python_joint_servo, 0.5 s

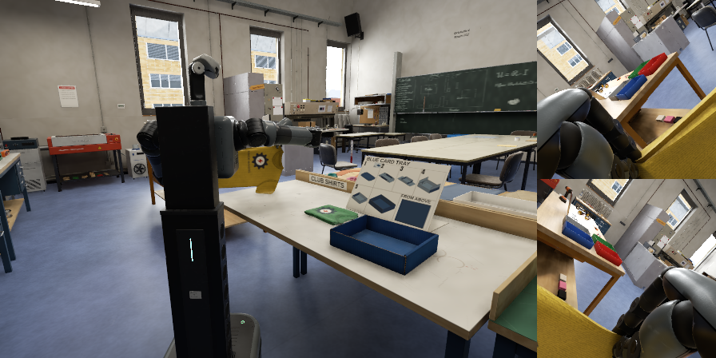R joints 49 72 -45 99 52 -37 37, 731 -287 1096, 40 11 -91, 89 20 42, 0, tips 15 37 124, 24 52 125, 6 54 126, -13 48 121. L joints 37 17 -34 111 -12 -92 50, 628 78 1088, 41 8 -91, -90 -14 -41, 0, tips 13 -37 123, 24 -50 125, 6 -52 125, -13 -48 121. Torso joints 669. Base. Camera -1137 -360 1292, 97 7 -22, 6 -100 -2
right.servo_j([0.847, 1.259, -0.780, 1.722, 0.907, -0.640, 0.650])
right.gripper.move(0.000)
right.move_thumb(0.015, 0.037, 0.124)
right.move_index(0.024, 0.052, 0.125)
right.move_middle(0.006, 0.054, 0.126)
right.move_ring(-0.013, 0.048, 0.121)
left.servo_j([0.647, 0.305, -0.596, 1.941, -0.216, -1.599, 0.877])
left.gripper.move(0.000)
left.move_thumb(0.013, -0.037, 0.123)
left.move_index(0.024, -0.050, 0.125)
left.move_middle(0.006, -0.052, 0.125)
left.move_ring(-0.013, -0.048, 0.121)
torso.move(0.669)
base.move(0.000, 0.000, 0.000)

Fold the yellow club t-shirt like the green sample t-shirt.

right.servo_j([0.933, 1.183, -0.776, 1.713, 0.784, -0.810, 0.787])
right.move_thumb(0.023, 0.078, 0.102)
right.move_index(0.022, 0.027, 0.113)
right.move_middle(0.006, 0.039, 0.118)
right.move_ring(-0.013, 0.047, 0.121)
left.servo_j([0.748, 0.356, -0.455, 1.834, -0.030, -1.482, 0.733])
left.move_thumb(0.022, -0.075, 0.102)
left.move_index(0.022, -0.026, 0.112)
left.move_middle(0.006, -0.039, 0.118)
